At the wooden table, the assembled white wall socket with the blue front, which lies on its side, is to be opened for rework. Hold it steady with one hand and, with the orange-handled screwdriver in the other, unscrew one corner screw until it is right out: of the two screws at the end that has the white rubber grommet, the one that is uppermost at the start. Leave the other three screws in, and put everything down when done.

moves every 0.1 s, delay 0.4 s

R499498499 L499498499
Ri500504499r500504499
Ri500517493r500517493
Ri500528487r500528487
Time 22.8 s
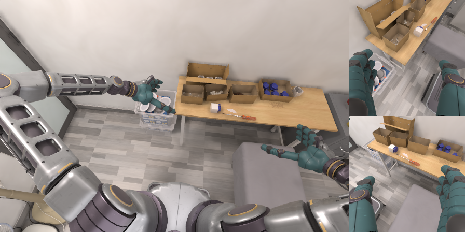C559 R651726347470559575592499538202t500381732i537616735m500616735r463616735e650568263 L484732423567568529545493411202t500620732i537383734m500383734r463383734e369605330

Ri500537478r500537478
hold
Ri500520485r500520485
Ri500511491r500511491
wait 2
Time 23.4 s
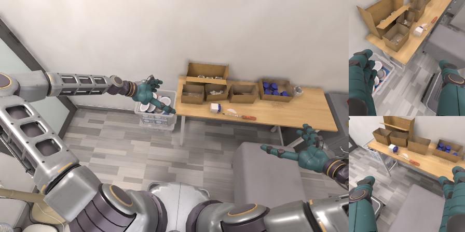C559 R651726347470559575592499538202t500381732i537649719m500616735r463649719e650568263 L484732423567569529545493411202t500620732i537383734m500383734r463383734e369604330

Li500497499r500497499
Li500483493r500483493
Li500472487r500472487
Li500462478r500462478
Li500477485r500477485
Li500480485r500480485
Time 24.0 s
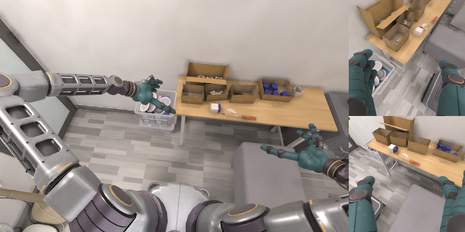C559 R651726347470559575592499538202t500381732i537664707m500616735r463664707e650568263 L484732423567569529545493411202t500620732i537383734m500383734r463383734e369604330

Li500489491r500489491
hold
Lt500499500m500501500
R498500502500502500500t500506500m500494500 L501498498500500499500t500494500m500506500
R497503506499506501500t500512500m500489500 L503496497499499498500t500488500m500512500
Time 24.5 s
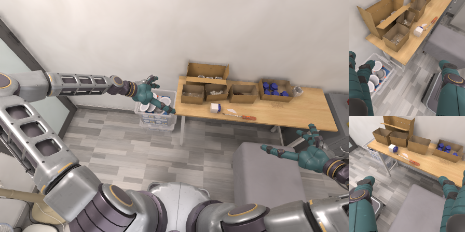C559 R651726347470559575592499538202t500381732i537664707m500616735r463664707e650568263 L484732423567569529545493411202t500619732i537344713m500383734r463344713e369604330

R495505509497508502500m500489500 L505495496498499498500t500489500m500512500
R494505511497509503500t500510499m500489499 L506495495497499497500t500490500m500511500
R494505513497510503500t500507500m500489500 L506495495497498497500t500493500m500511500
R494506513496512502500t500506500m500489500 L506494495497498497500t500494500m500511500
R493507514495513503500t500506500m500488500 L507493494497499496500t500494500m500511500
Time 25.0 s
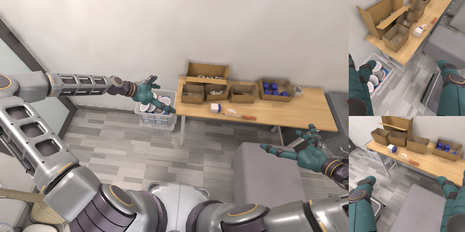C559 R650727349472559576594500534196t500386732i537664707m500610735r463664707e650568264 L485732422568568529546492411196t500614732i537337708m500390735r463337708e369605330

R493508515495513503500t500507500m500489500 L507493494497499496500t500493499m500511500
R493508517496513503500t500508500m500489500 L507494494497498496500t500492499m500511500
R493508517496514503500t500508500m500488500 L508493494497498496500t500492499m500511500
R492508517495515503500t500508499m500488500 L508493493496498496500t500492500m500512500
R492509517495514504500t500508499m500488500 L507492493496498496500t500491500m500512500
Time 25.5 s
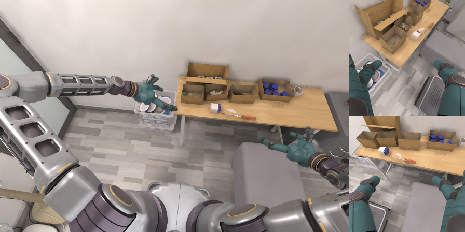C559 R648731356484563576599508514166t500398732i537664707m500593735r463664707e649568267 L489729420570566527548484414166t500602733i537337708m500407735r463337708e368605329

R493508517495514504500t500509499m500488500 L508492493497498495500t500491500m500512500
R493508517495514503500t500509500m500488500 L509492493496498495500t500490500m500512500
R493507517495514503500t500510500m500488500 L509492492496498495500t500490500m500512500
R493506517495514503500t500510500m500488500 L510492492496498495500t500490500m500512500
R494506516495514503500t500511500m500488500 L510492492496498495500t500490500m500512500
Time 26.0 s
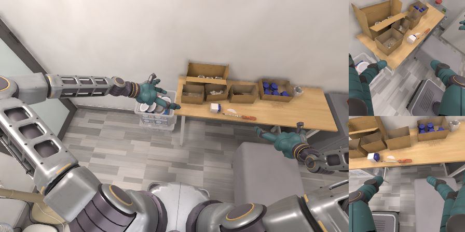C559 R645737366499569572598515487137t500410732i537664707m500575735r463664707e647569277 L494726417573563526550475417137t500590732i537337708m500425735r463337708e368606329

R494505516495514503500t500510500m500488500e473497540 L510492493496498495500t500490500m500511500
R494505514495512502500t500510500m500488493e466496544 L508493494497499495500t500490500m500505500
R495503511496509501500t500511500m500488486e461495545 L506494495497499496500t500489500m500504500
R497500509497508501500t500512500m500489481e459495542 L504495495498499497500t500488500
R499499508498507500500t500512500m500489482e458496540 L505495495498499498500t500488500
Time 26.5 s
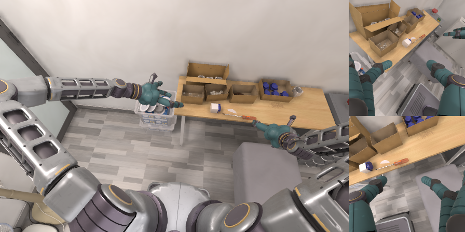C559 R642743375511576564589520460107t500423732i537664707m500558735r463664707e639568292 L499723413577558525551465422106t500577732i537337708m500442735r463337708e366609327

R499500508498507500500t500512500m500491489e455498540 L505495495498499498500t500488500
R497501509497508501500t500512497m500497495e449500542 L506494495498499497500t500498500i500499499m500505499r500499499
R497501511496510501500t500512490m500498499e445501541 L506494495498499496500t500493499i500503503m500514497r500503503
R496501513496511501500t500512485m500498500e442503539 L507493495497498496500t500499500i500498498m500501500r500498498
R496502514496513502500t500512480m500498500e440507538 L509493493496498496500t500497500m500496501
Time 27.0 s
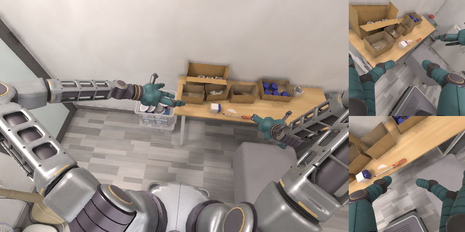C559 R640746380518581556580522444071t500438732i537664707m500538716r463664707e621566311 L503720411580555524551458425084t500562732i537337708m500449735r463337708e365611327

R496501515495514502500t500511484e441507534 L510492492496498495500
R496501516494514502500t500506497i500499501m500496499r500499501e447508528 L511491492496498495500
R496501516495515502500t500494507i500501500m500499500r500501500e456509523 L510492492496498495500t500499500m500498500
R496502515495515502500t500497501m500501500e464511519 L510492492496498495500
R496502516495514502500t500500495m500502500e473511516 L510492492496498495500
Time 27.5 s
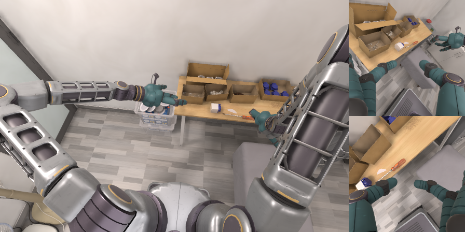C559 R639748386523585548566522429046t500458718i537664707m500532711r463664707e597566328 L508717408583552523551450430073t500555732i537337708m500454734r463337708e364613326

R496503516495514503500t500504493e481513513 L510492492496498496500
R496505516495514503500t500504497 L510492493497498496500
R496506516496513503500t500503499 L509493494497498496500
R496507518496513503500 L509493494497498496500
R496510519496513504500 L508493493497498496500
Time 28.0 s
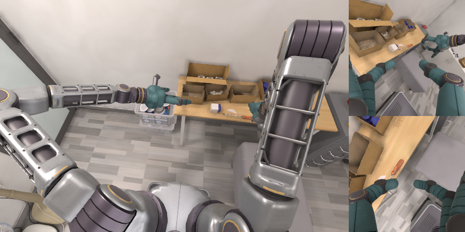C559 R636750394528591531543518411043t500461711i537664707m500532711r463664707e579568337 L513714404586546523549440436076t500554732i537336706m500449735r463336706e362618325

R496512520496513504500t500501500i500501499 L508494493497498496500
R495515519497513503500 L507494494497499496500
R495516520498511503500e514529512 L508494494497499496500
R496516518498509503500e518528509 L507494495498499497500
R497515516499507502500i500502498e518528508 L508494495498499497500
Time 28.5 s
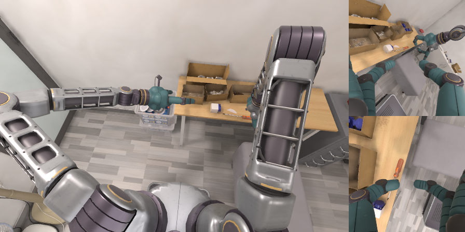C559 R634755403528595514516510402039t500465708i537663707m500532710r463663708e577576342 L518710401588542524547433442076t500554732i537336706m500449735r463336706e361622324

R497514514500506502500e516525506 L506494495498499497500
R497513513500505502500e514524505 L505495495498499497500
R497511511500505502500i500503497e516524504 L505495495498499497500
R498510510500504502500e515523503 L505496495498499497500
R498509509500504502500e512521503 L505496496498499498500
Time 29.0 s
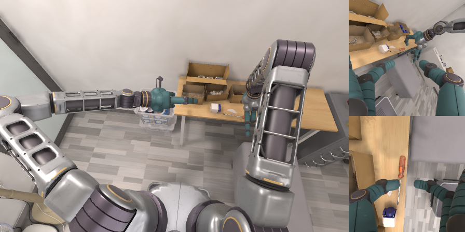C559 R631764413524597501494502400039t500465708i537662708m500532710r463663708e584591348 L522708399589538524545428447076t500554732i537336706m500449735r463336706e360626324

R498507506500503501500e509518503 L504496496499499498500
R500503503
Ri500504496
hold
hold
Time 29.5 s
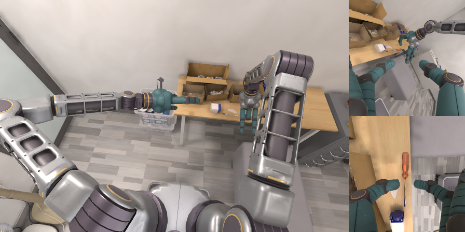C559 R629771419521598496484499401039t500465708i537661709m500532710r463663708e591602350 L525707397590535524543424452076t500554732i537336706m500449735r463336706e359630323

L501498499
hold
R500498498 L501497499
R500497498 L501497498
R500497498
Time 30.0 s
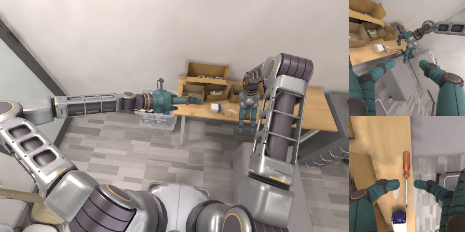C559 R629772420521598496483499401039t500465708i537661709m500532710r463663708e592604350 L525706397591534525542423452076t500554732i537336706m500449735r463336706e359632322

hold
hold
hold
R501506499e506512501
R503513499e512519501
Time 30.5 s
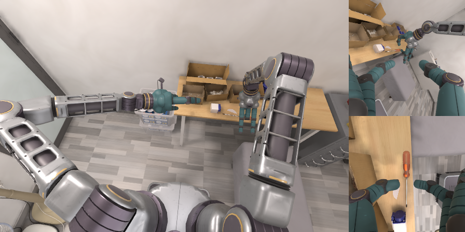C559 R629772420521598496483500401039t500465708i537661710m500532710r463663708e592603350 L526706397591534525542423452076t500554732i537336706m500449735r463336706e359631323

R505520499e513524501
R505520501e514524500 L501498499
R504521499e517526499
R504520499e515525499
R504518499e512523499
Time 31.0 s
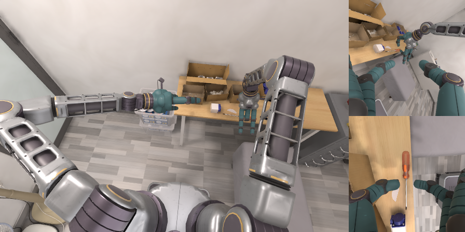C559 R630776420521598495483499401039t500465708i537661710m500532710r463663708e594606350 L526706397591534525542423452076t500554732i537336706m500449735r463336706e359631323

R504515499e512519497
R503511499e509516498
R501509498
R501504499
hold
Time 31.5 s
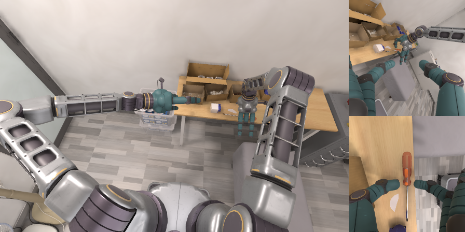C559 R632787420521598495483499401039t500465708i537661710m500532710r463663708e601618350 L526706396591534525542423452076t500554732i537336706m500449735r463336706e359631322

hold
hold
R500499499
R500501499
R500502499
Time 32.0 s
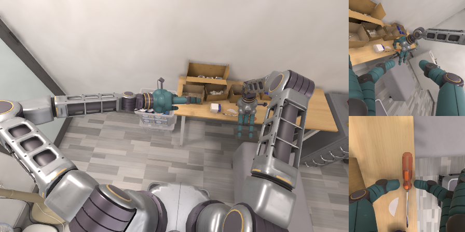C559 R632791420521598496483499401039t500465708i537661710m500532710r463663708e604622349 L526706396591534525542423452076t500554732i537336706m500449735r463336706e359631323

R500498499
hold
hold
hold
hold
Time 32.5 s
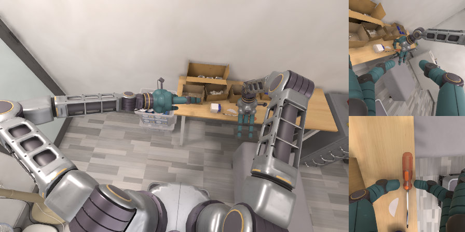C559 R632791420521598496483500401038t500465708i537661710m500532710r463663708e604622349 L526706397591534525542423452076t500554732i537336706m500449735r463336706e359631323

hold
Rt500502500i500503497m500498500r500501499
R500499500t500508500m500493500
Rt500512500m500488500
R500499499t500511500m500488500
Rt500509500m500490500
Rt500497499i500504496m500498498r500501499
Rt500500496i500500499m500492494r500497502
R500499498t500504494i500495504m500486491r500492506
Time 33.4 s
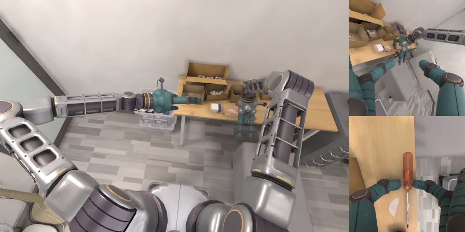C559 R632791420521598496483500401027t500471708i537660711m500527710r463662708e604623349 L526706397591534525542423452076t500554732i537336706m500449735r463336706e359631323

R500495499t500507495i500491507r500489509
R500492499t500509496i500492506m500486495r500491507
R500492499i500494504m500487495r500495504
R500494499t500510496i500497502r500496503
Rm500487494r500497502
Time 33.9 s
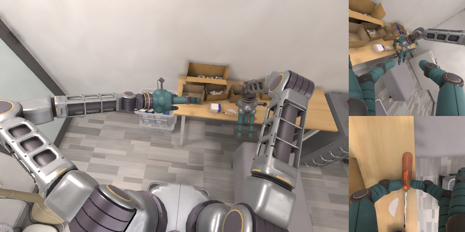C559 R632791420520598496483500401021t500472707i537654715m500522709r463655714e604622349 L526706397591534525542423452076t500554732i537336706m500449735r463336706e359631323

Ri500502498
hold
R500496499 Lt500497500m500503500
R499487495500502500500 Lt500492500m500509500
R498476490500504501500 Lt500488500m500512500
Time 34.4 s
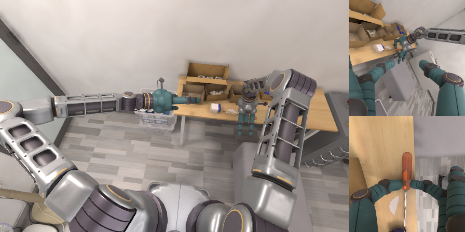C559 R632789420520598496483500401020t500473707i537640726m500521709r463644723e604620349 L526706397591534525542423452076t500554732i537336706m500449735r463336706e359631322

R498464486499505502500 Lt500488500m500512500
R498456483498507502500 Lt500497499i500501501m500504499r500501501
R495449480497510503500 Lt500492498i500506505m500513497r500506505
R492446480496514505500e517469480 Lt500496500i500501500m500502500r500501500
R488454486495522508500e525489482 Lt500494499i500502502m500508498r500502502
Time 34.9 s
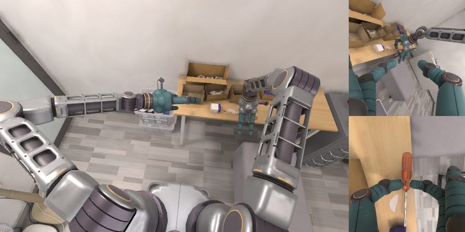C559 R632785418520598496480500402020t500473707i537634729m500521709r463640725e605615347 L526706396591534525542423452063t500548732i537336706m500456735r463336706e359631322

R486466494493529510500e529513487 Lt500501501i500496497m500497502r500496497
R483478500492532512500e531531492 Lt500500501
R483485502492532512500e531539492
R482487502493532511500e530539491
R482487501494532511500e530537488 Lm500499500
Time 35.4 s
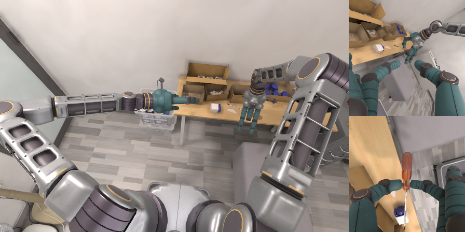C559 R628760410511599490458495409020t500473707i537634729m500521709r463640725e612596338 L526706397591534525542423452043t500538731i537338708m500467733r463338708e359631323

R482486501494532511500e529535485
R482488500494532512500e529535483
R482487501495532512500e531533479
R482487501495532512500e532531474
R481487500494532512500e531530471
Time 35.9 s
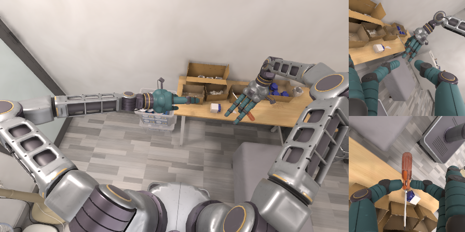C559 R617751410482596479417474450020t500473707i537634729m500521709r463640725e628609332 L526706396591534525542423452045t500539732i537336707m500465735r463336707e359631322

R481486500495532512500e530525470
R481487500495532512500e529522466
R480487500495532512500e528520463 L501499499
R479486499495532512500e527517460 L511502502
R479485499495532512500e526519458 L522507505
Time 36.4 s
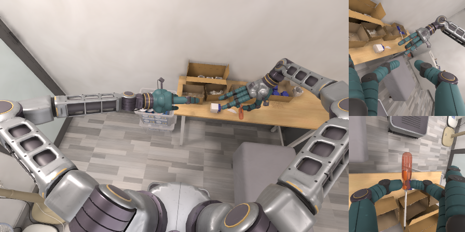C559 R606744412455588489411455508020t500473707i537634729m500521709r463640725e644622319 L525706397591534525542423452046t500539732i537336707m500464735r463336707e359631323

R480485500495532513500 L531510507
R481486500496531513500 L535512508
R482487500497527511500 L537513509
R483488499497523509500 L537513509
R486490499497519508500 L535512508
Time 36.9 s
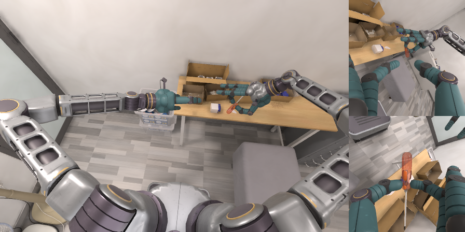C559 R595737413440579513441445560020t500473707i537634729m500521709r463640725e659627298 L530707398591534524541423452046t500539732i537336707m500464735r463336707e362634327

R490491499498515506500 L531511507
R494494498499508504500 L525509505
L519506504
L510503502
hold
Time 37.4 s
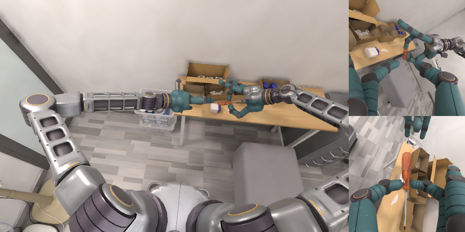C559 R586731415440570538486444582020t500473707i537634729m500521709r463640725e664619285 L550715403591533524541423451046t500538732i537336707m500464735r463336707e375645341

hold
hold
hold
hold
L498498500
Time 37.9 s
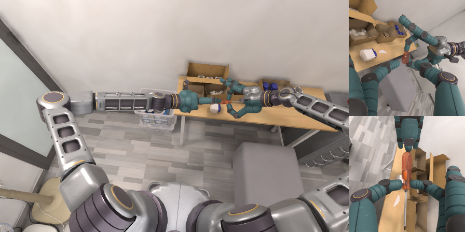C559 R585730414440569541494445583020t500473707i537634729m500521709r463640725e664618283 L559719406591534524542423452046t500538732i537336707m500464735r463336707e382650347

R497498500 L496498500
hold
hold
hold
L505504503500501498500m500501500
L512510507500502496500t500497499i500501500m500505499r500501500
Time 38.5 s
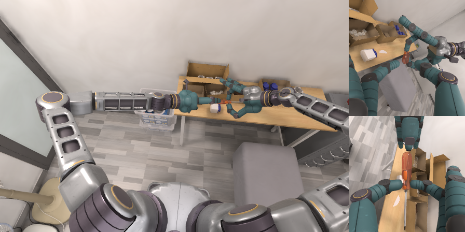C559 R584730415440568541494445583020t500473707i537634729m500521709r463640725e664618284 L558718406591534525542423452046t500538732i537336707m500464735r463336707e382649347

L517511507t500498500i500499499m500502500r500499499
L517507505t500497499i500500499m500504499r500500499
L515503502t500499500i500494494m500499500r500494494
L511502501500499500500i500495495r500495495
L506501500
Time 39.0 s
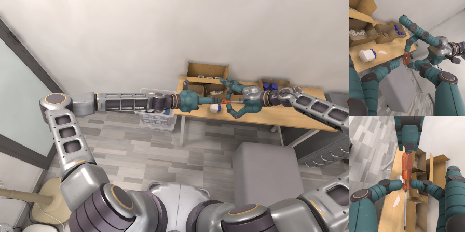C559 R584730415440569541494445583020t500473707i537634729m500521709r463640725e664618284 L561721408592532523539422451045t500538732i537337708m500465735r463337708e384654348

R498498499
Li500494494r500494494
hold
Li500494494r500494494
hold
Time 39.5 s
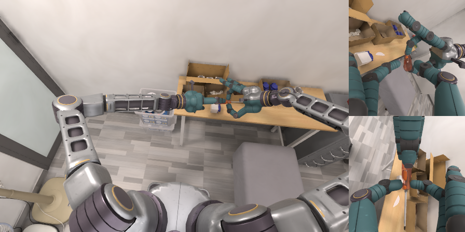C559 R584730415440569541494445583020t500473707i537634729m500521709r463640725e664618284 L568724410592530523538421451041t500536732i537341711m500467734r463341711e390660351

hold
L499497499
hold
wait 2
Lt500495500i500495495m500505500r500495496
Lt500490500m500511500
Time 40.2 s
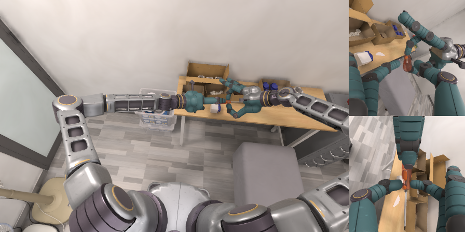C559 R584730415440569541494445583020t500473707i537634729m500521709r463640725e664618284 L568724410592531523538422451041t500536732i537341711m500467734r463341711e390660351

Lt500489500m500511500
Lt500489500m500511500
Lt500496499i500495496m500506498r500501500
Lt500491496i500499499m500516493r500505505
Lt500485493i500505504m500526488r500510508
Lt500483493i500510508m500527488r500510508
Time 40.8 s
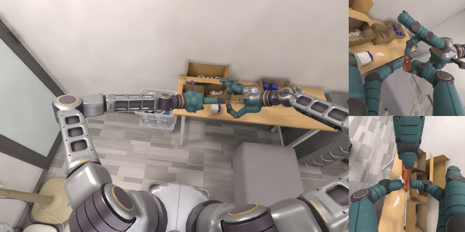C559 R584730415440569541494445583020t500473707i537634729m500521709r463640725e664618284 L568724410592531523538422451023t500528732i537342712m500476735r463336707e390660351

Lt500482493i500510507m500527489r500510508
Li500507505r500510507
Rt500510495i500508495m500487495r500501499 Li500504503r500511507
Lr500511507
Li500498499r500511507
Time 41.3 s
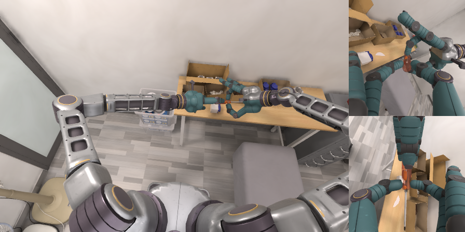C559 R584730415440569541494445583020t500473707i537634729m500521709r463640725e664618284 L569724410592531523538422451019t500526731i537351719m500478734r463346715e390660351

Rt500505497i500502499m500493497r500503498 Lr500511506
Rt500499500i500497502m500499500r500504498 Lr500511506
Rm500501500 Lr500509505
Rt500498500m500501500 Lr500509504
Rt500498499m500502499
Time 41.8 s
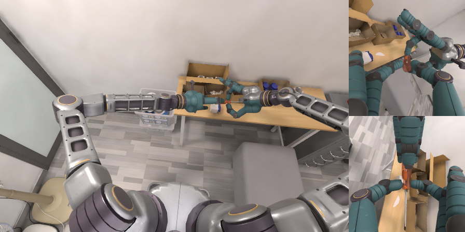C559 R584730415440569541494445583020t500473707i537638727m500521710r463636728e664618284 L569724410592531523538422451019t500526731i537358724m500478734r463362725e390660351

Rt500497499i500502499m500503499r500502499
Rt500491502i500512492m500510500r500513491
R499498499t500488504i500516489m500515504r500518487
Rt500487513i500523483m500517515r500514489
Rt500482523m500516523
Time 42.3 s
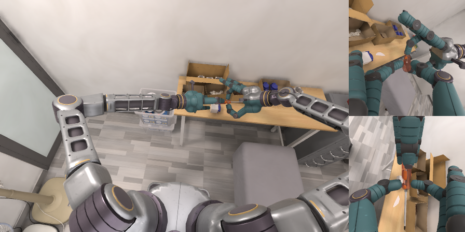C559 R584730415440569541494445583025t500470707i537635729m500524710r463640726e664618284 L568724410592531523538422451019t500525731i537358724m500478734r463376732e390660351

Rt500487520i500511491m500511518r500506494
Ri500506495m500507511r500512489
Rt500494506i500506494
Rt500500501i500507494r500512489
Rt500503498r500510491
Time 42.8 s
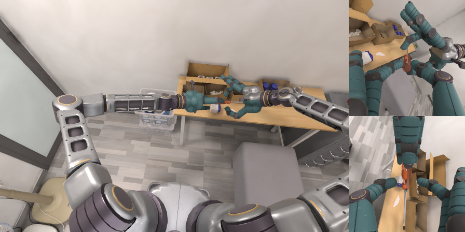C559 R584730415440569541494445583066t500452724i537654715m500546728r463652717e664618284 L568724410592531523538422451019t500525731i537358724m500478734r463376732e390660351

Rr500506494
Rt500502499i500506494r500506494
Ri500506494r500505495
Ri500506494
Ri500508493r500506494
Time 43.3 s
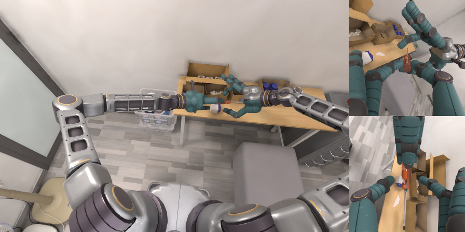C559 R584730415440569541494445583076t500446733i537656714m500551735r463660710e664618284 L568724410592531523538422451019t500525731i537358724m500478734r463376732e390659351

R504495497r500506494
R513489494r500506494
R524483490i500506494r500506494
R531479488500499500500 L499498498
R531480489504494498500e507507481 L494495497
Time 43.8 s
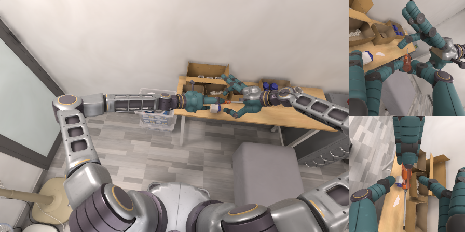C559 R584730415440569541494445583075t500447732i537658713m500551735r463659711e664618284 L568724410592531523538422451019t500525731i537358724m500478734r463376732e390659351

R526485492510485494500i500506494e510530481 L483490495
R515494496514478491500i500506494e508540491 L471484494
R503502501516475490500r500506494 L463479492
R493507505517474490500 L455475489
R491509505518474489500 L449472487
